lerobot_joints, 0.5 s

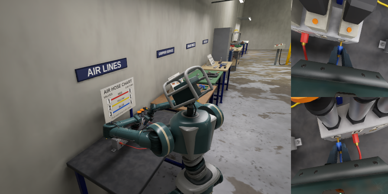R joints 88 19 -103 74 -104 54 37, 618 -39 924, 41 20 -89, 43 -90 0, 15. L joints 90 37 -104 104 -118 79 98, 517 174 922, 37 17 -91, 43 -90 0, 15. Torso joints 413. Base. Camera -544 635 1726, 80 -48 -36, -53 -85 -5
{"right_j1.pos": 88.4, "right_j2.pos": 18.8, "right_j3.pos": -102.6, "right_j4.pos": 74.2, "right_j5.pos": -104.1, "right_j6.pos": 53.7, "right_j7.pos": 36.7, "right_grip.pos": 13, "left_j1.pos": 89.8, "left_j2.pos": 36.9, "left_j3.pos": -103.6, "left_j4.pos": 104.0, "left_j5.pos": -118.4, "left_j6.pos": 78.8, "left_j7.pos": 98.3, "left_grip.pos": 13, "t1.pos": 412.6, "forward.pos": 0.0, "left.pos": 0.0, "turn_left.pos": 0.0}

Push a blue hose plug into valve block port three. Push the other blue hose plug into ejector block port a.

{"right_j1.pos": 87.9, "right_j2.pos": 17.3, "right_j3.pos": -102.2, "right_j4.pos": 71.1, "right_j5.pos": -103.2, "right_j6.pos": 53.5, "right_j7.pos": 34.9, "right_grip.pos": 0, "left_j1.pos": 89.6, "left_j2.pos": 36.9, "left_j3.pos": -103.4, "left_j4.pos": 102.1, "left_j5.pos": -118.1, "left_j6.pos": 78.1, "left_j7.pos": 96.7, "left_grip.pos": 0, "t1.pos": 412.6, "forward.pos": 0.0, "left.pos": 0.0, "turn_left.pos": 0.0}
